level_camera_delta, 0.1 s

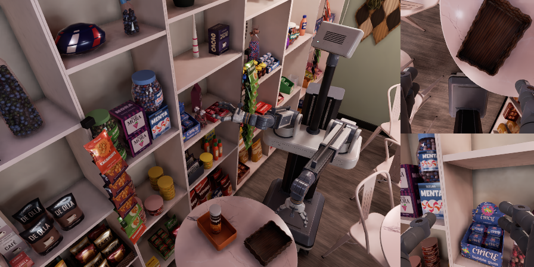R 50 836 1192, -92 -10 37, 37 0 93, 85, tips 0 -51 145, 12 50 147, -12 50 147. L 404 1242 786, 0 100 0, -87 0 49, 126, tips 0 75 145, 12 -74 147, -12 -74 147. Camera 2254, -3 64 77, 100 5 0

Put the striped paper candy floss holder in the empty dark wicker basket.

R499456537500512500501t500499500i500500500m500500500 L500500500500500500500
